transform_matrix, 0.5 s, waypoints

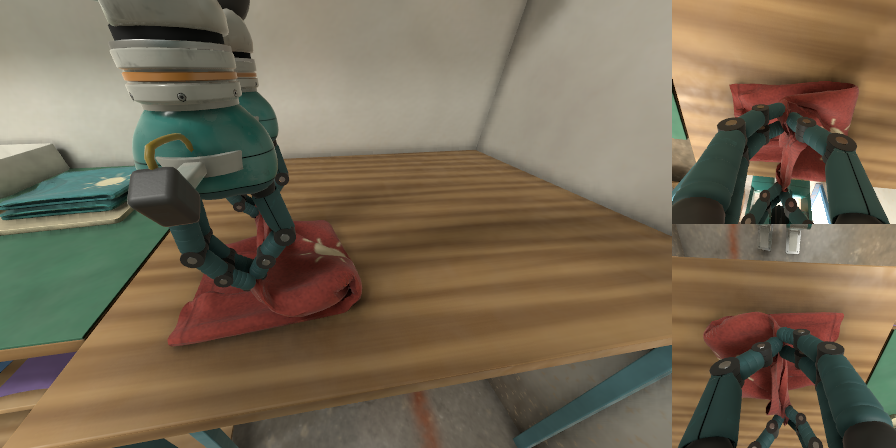R 365 64 92, 0 0 -100, -14 99 0, 0, tips 0 -10 145, 12 0 146, -12 1 146. L 504 80 91, -1 0 -100, 14 -99 -1, 0, tips 0 11 146, 12 -7 147, -12 -6 147. Base. Head -6 34. Camera 196 -9 256, 82 -8 -57, -10 -100 0
right matrix: -0.990 -0.139 0.001 0.365 -0.139 0.990 -0.005 0.064 0.000 -0.005 -1.000 0.092; gripper: 0.000; thumb: 0.000 -0.010 0.145; index: 0.012 0.000 0.146; middle: -0.012 0.001 0.146
left matrix: 0.991 0.137 -0.007 0.504 0.137 -0.991 0.004 0.080 -0.007 -0.005 -1.000 0.091; gripper: 0.000; thumb: 0.000 0.011 0.146; index: 0.012 -0.007 0.147; middle: -0.012 -0.006 0.147
base: 0.000 0.000 0.000
head: -0.099 0.601

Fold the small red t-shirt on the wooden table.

right matrix: -0.990 -0.140 0.002 0.360 -0.140 0.990 -0.003 0.098 -0.001 -0.003 -1.000 0.061; thumb: 0.000 0.016 0.130; index: 0.012 -0.021 0.134; middle: -0.012 -0.019 0.135
left matrix: 0.991 0.136 -0.007 0.499 0.136 -0.991 0.004 0.113 -0.006 -0.005 -1.000 0.062; thumb: 0.000 -0.019 0.129; index: 0.012 0.017 0.135; middle: -0.012 0.016 0.135
